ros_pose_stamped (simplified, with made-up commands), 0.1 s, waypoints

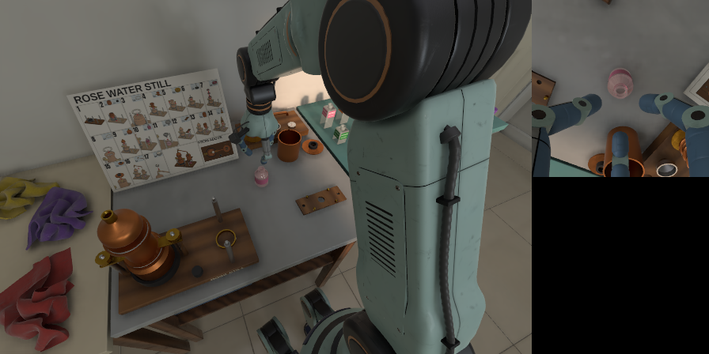R 458 -64 145, 0 1 -100, 98 -18 0, 43, tips 0 -30 147, 26 15 147, -25 15 147. Base. Camera 43 170 627, 53 -33 -78, -52 -85 0
pose: {position: {x: 0.4578, y: -0.0641, z: 0.1451}, orientation: {x: -0.767, y: -0.642, z: -0.004, w: 0.002}}
gripper: {position: 0.0432}
thumb: {thumb_x: 0.0000, thumb_y: -0.0297, thumb_z: 0.1467}
index: {index_x: 0.0255, index_y: 0.0152, index_z: 0.1470}
middle: {middle_x: -0.0254, middle_y: 0.0147, middle_z: 0.1465}
base: {forward: 0.0000, left: 0.0000, turn_left: 0.000}

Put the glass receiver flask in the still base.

pose: {position: {x: 0.4596, y: -0.0692, z: 0.1055}, orientation: {x: -0.767, y: -0.642, z: -0.004, w: -0.003}}
gripper: {position: 0.0442}
index: {index_x: 0.0264, index_y: 0.0152, index_z: 0.1462}
middle: {middle_x: -0.0256, middle_y: 0.0144, middle_z: 0.1457}
